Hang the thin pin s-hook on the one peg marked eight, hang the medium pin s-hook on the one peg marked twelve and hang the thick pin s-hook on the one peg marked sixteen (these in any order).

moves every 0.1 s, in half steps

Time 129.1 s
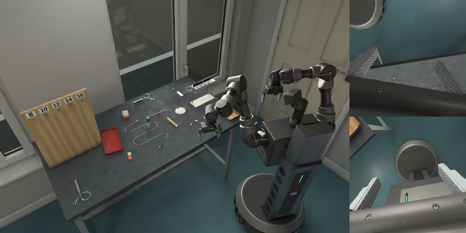C543 R661809620500600500598500519110e729741608 L545813537500600500402500481110e588746587

hold
R500498500 L500498500
R500492500e500492500 L500492500e500492500
R500482500e500482500 L500482500e500482500
R500472500e500472502 L500472500e500472502
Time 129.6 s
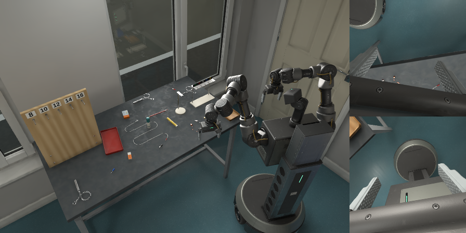C543 R661808620500600500598500519110e729740608 L545812537500600500402500481110e588745587

R502466500e500464502 L502466500e500464502
R500458500e500458500 L502456500e500458500
R500448500e500452496 L500448500e502452496
R500440500e499450490 L500442500e507448492
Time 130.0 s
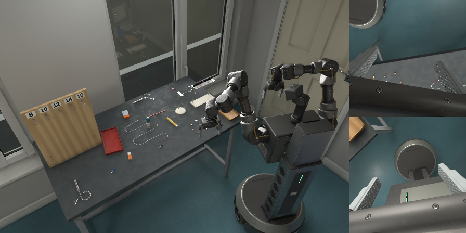C543 R661800620500600500598500519110e729732607 L545803537500600500402500481110e588737587

R500446500e500452494 L500448500e504450496
R502452498e500454496 L500450498e502452498
R502456500e500454500 L500454500e500454500
R500454500e500454500 L500454500e500454500
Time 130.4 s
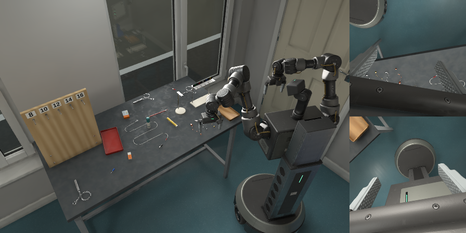C543 R661789620500600500598500519110e729722606 L545793537500600500402500481110e589727586

R500452500e500454500 L500454500e500454500
R500456500e500454502 L500456500e498456502
R500456500e500454500 L500454500e500454500
R500456500e500454502 L500456500e498454502
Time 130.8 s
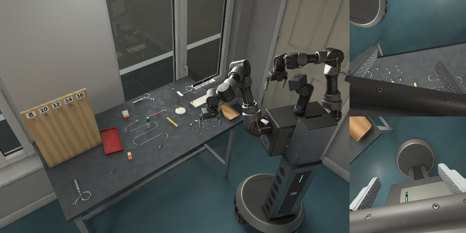C543 R661780620500600500598500519110e729713606 L545784537500600500402500481110e589718586

R500452500e500454500 L500452500e500454500
R502456500e500456502 L502456500e498456502
R500452500e500454498 L502452500e502454498
R500454500e500454500 L500454500e500454500
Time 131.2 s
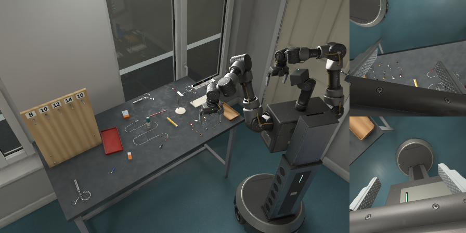C543 R661771620500600500598500519110e729704606 L545775537500600500402500481110e589709586

R500454500e500454498 L500452500e500454498
R500456500e500454502 L500456500e500454500
R500454500e500454500 L500454500e500454500
R502456500e502454502 L500456500e498456502
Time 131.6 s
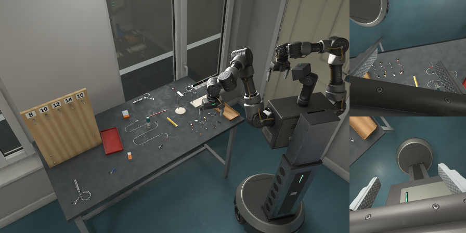C543 R661762620500600500598500519110e729695606 L545766537500600500402500481110e589700586

R502456500e502454502 L500456498e498456502
R500454500e500454500 L502454500e500454500
R500452500e500454500 L500454500e502454500
R500452498e500454500 L500452500e502454500
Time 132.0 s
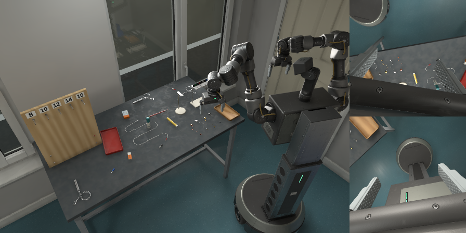C543 R661753620500600500598500519110e729686606 L545757537500600500402500481110e589691586

R500454498e500456500 L500454500e500454500
R500456500e500456502 L502456500e498456500
R500456500e500456500 L500456500e500456500
R500456500e500456500 L500456500e500456500
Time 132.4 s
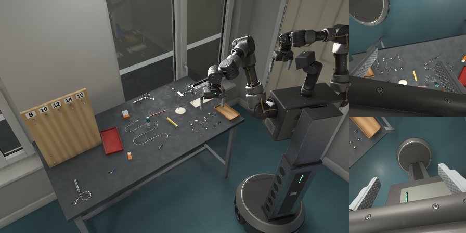C543 R661744620500600500598500519110e729677606 L545748537500600500402500481110e589682586

R500458500e502456502 L500456500e498456502
R502464500e501458508 L502464498e494460506
R502472500e501464510 L500472500e491466507
R500482500e502476506 L500482500e496478504
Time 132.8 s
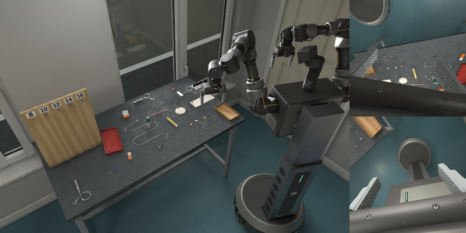C543 R661736620500600500598500519110e729669607 L545741537500600500402500481110e588674587

Re500490502 Le500490502
R500496500 L500496500
hold
hold
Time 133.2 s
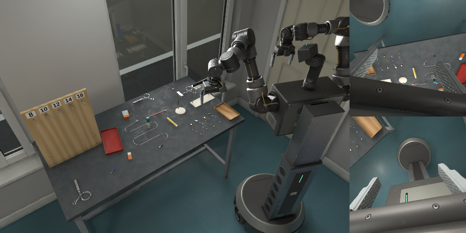C543 R661736620500600500598500519110e729667608 L545740537500600500402500481110e588672587

hold
hold
B502500497
B510500486
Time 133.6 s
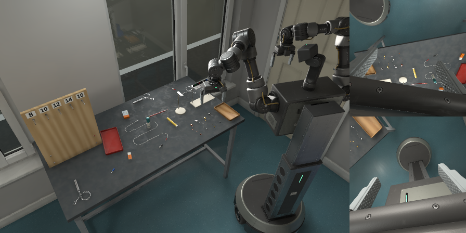C543 R661735620500600500598500519110e729667608 L545740537500600500402500481110e588672587

B521499469
R501502510 L501500510 B533499452
L503498520 B542498441
R505504516 B547497433
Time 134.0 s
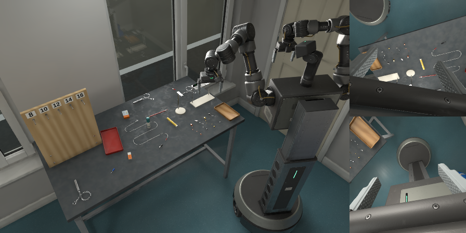C543 R669735634500600500600500507110e735667614 L543740566500600501400500493110e593672611

L503498510 B547497432
B543498439
R503496488 B536498450
B525499464
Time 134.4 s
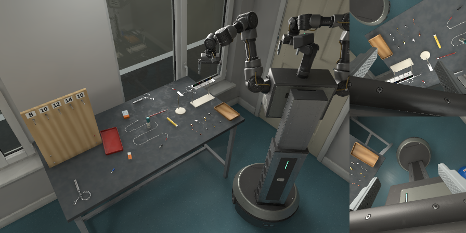C543 R684736655500600499599500488110e745667622 L548740611500600499401500512110e605672644

L497500490 B512500483
R495498492
L495500486
hold
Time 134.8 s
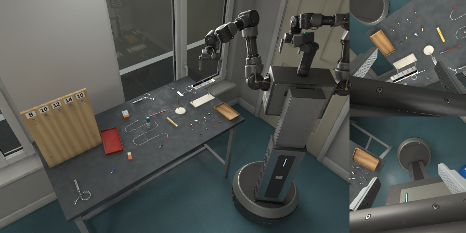C543 R686735657500600500599500486110e747667623 L549740616500600500401500515110e607672650

hold
hold
hold
hold
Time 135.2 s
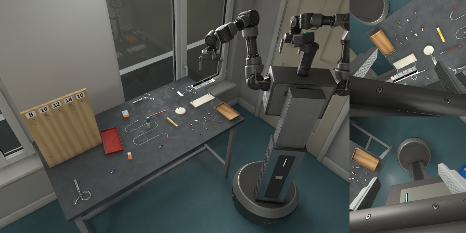C543 R687736657500600500599500486110e747667623 L550739617500600500401500514110e607672649

hold
hold
hold
L501504508500508500460
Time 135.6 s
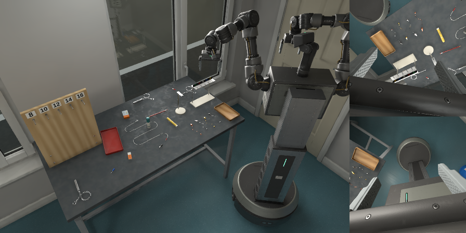C543 R686735656500600500599500486110e747667623 L549740616500600500401500514110e607672649

L499510516500516500460
L496522528500524500460e503508514
L491532537500530500460e509508515
L490542553500534500460e504514526
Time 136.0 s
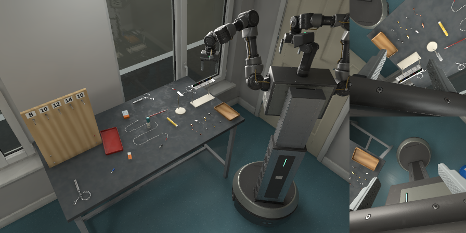C543 R687735656500600500599500486110e747667622 L549743621500600500404500529070e607674652

L489552565500534500462e497526540
L488562579500534500500
L486568587500534500500
L483570589502536500500
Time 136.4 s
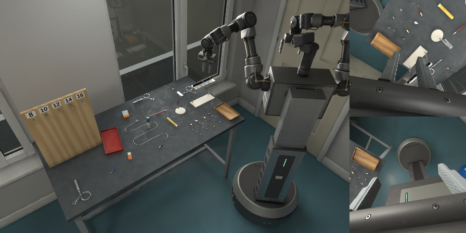C543 R687735657500600500599500486110e747667622 L546755636500600499414501551032e606680661

L486570587502536500500e493534542
L486570587502536502500e496528534
L486568587502534502500e494532534
L486568587500534502500e487542539
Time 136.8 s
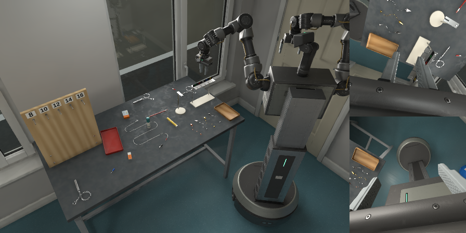C543 R687735656500600500599500486110e747667623 L543769653500600500429500570032e604687669

L485572591500534500500
L483572591502536500500
L483572591502536500500
L483570589502536502500
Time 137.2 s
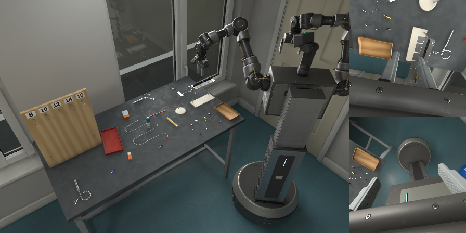C543 R686735657500600500599500486110e747667623 L540784671501600499448501585032e600697677

L485570589502534502500
L485568589502534500500
L483568589502534500500
L483570589502536500500
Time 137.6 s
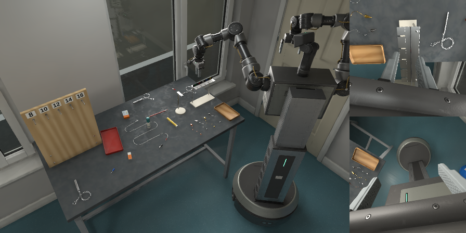C543 R687735657500600500599500486110e747667623 L537797688501600499469501595032e596709684

L483570589502536502500
L483570589502536502500
L483570589502536500500
L483570589502534500500
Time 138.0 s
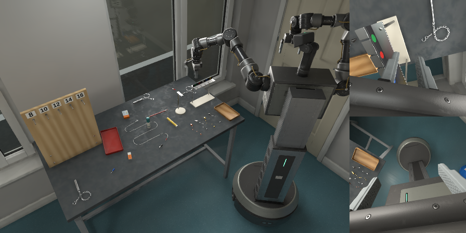C543 R687735657500600500599500486110e747667623 L534812706500600499494501600032e590722688

L484570587502534500500
L486574579502534502500
L489576567502536502500
L498580548502536500500
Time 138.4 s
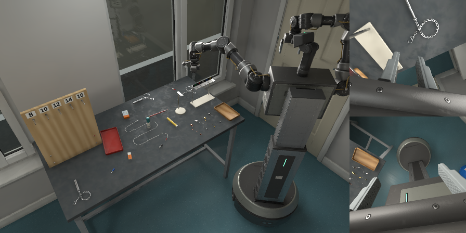C543 R686735657500600500599500486110e747667623 L532827721500600499517501599032e581737689

L504584530502536500500
L507584511502534500500
L510580497502534502500
L513570487502532500500
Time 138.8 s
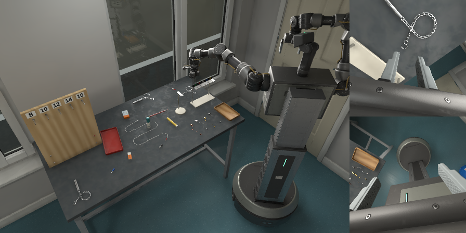C543 R686735657500600500599500486110e747667623 L533843725500600500540500592032e579751689

L513556485502528500500
L509538487500520500500
L507524490500512502500
L502512494500506500500
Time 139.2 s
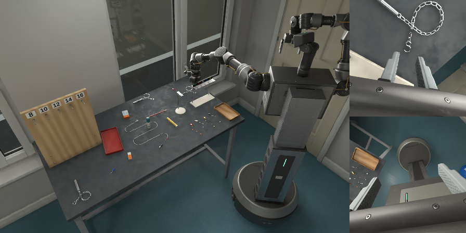C543 R687735657500600500599500486110e747667623 L535852722500600500554500584032e582757691

hold
L500500500500500500500
hold
hold
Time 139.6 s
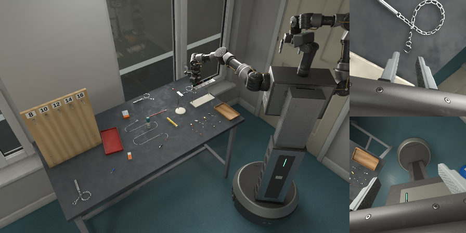C543 R686735657500600500599500486110e747667623 L535853722500600500554500584032e582758691

hold
L500522496500494500500
L502544496500490500500
L502552496500492500500
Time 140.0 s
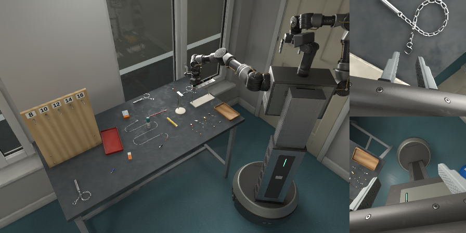C543 R687735656500600500599500486110e747667623 L536857721500600500551500586032e582760690

L502544500
L500532500
L500522500
L500512500
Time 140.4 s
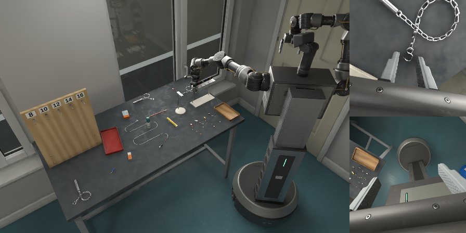C543 R687735657500600500599500486110e747667623 L536864722500600500550500586032e580766689

L500508500
hold
hold
hold
L500500500500500500497
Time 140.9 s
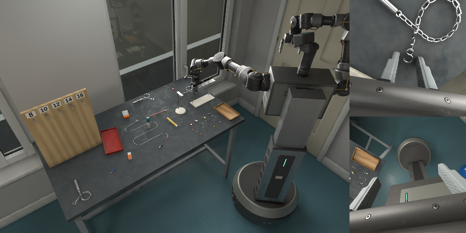C543 R687735657500600500599500486110e747667623 L536865722500600500550500586032e580767689

hold
hold
L500500500500500500497
hold
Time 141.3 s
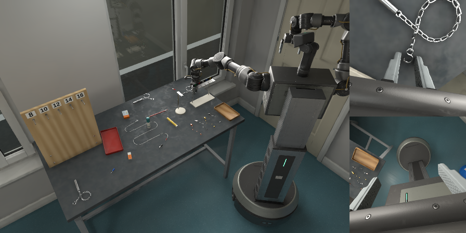C543 R687735657500600500599500486110e747667623 L536865722500600500550500586026e580767689

L500500500500500500497
hold
L500500500500500500497
L500500498
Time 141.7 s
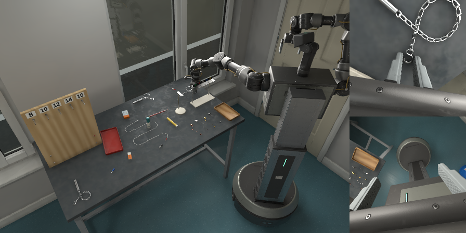C543 R687735657500600500599500486110e747667623 L536865722500600500550500586020e580767689

L500500500500500500497
hold
L500500500500500500497
hold
hold
L500500500500500500497
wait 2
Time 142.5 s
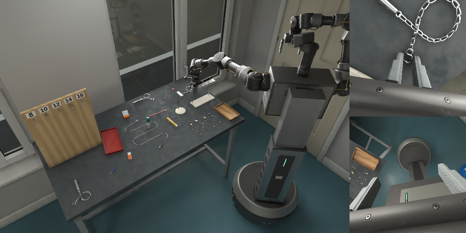C543 R687735657500600500599500486110e747667623 L536865722500600500550500586018e580767689

L500494498500500500496
L500488500500500500508
L500476500
L498468500502502502500
